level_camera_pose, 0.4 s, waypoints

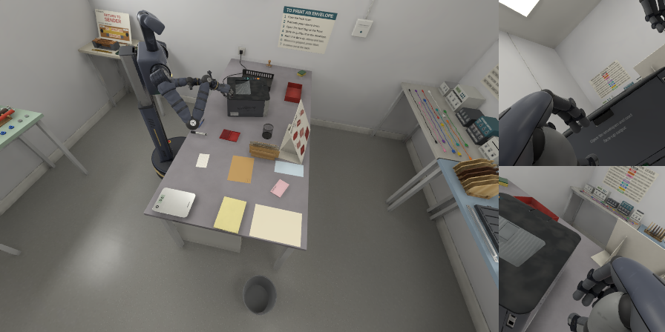R -109 934 1421, 20 95 25, 97 -23 12, 17, tips 15 31 124, 21 62 126, 4 63 125, -13 63 122, -28 65 109. L -240 1024 1673, 82 57 -5, -57 82 3, 36, tips 15 -22 124, 24 -73 126, 6 -73 125, -10 -40 66, -21 -40 60. Base. Camera 1189, 5 78 62, 100 -6 0
R473733605520595525597477512017t500500500i500500500m500500500r500500500l500500500 L440756668582557495443582503036t500500500i500500500m500500500r500500500l500500500 B500500500

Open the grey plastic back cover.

R475734602520595525597478505017r500499500 L437761666586551493449586504036i500499500m501501501
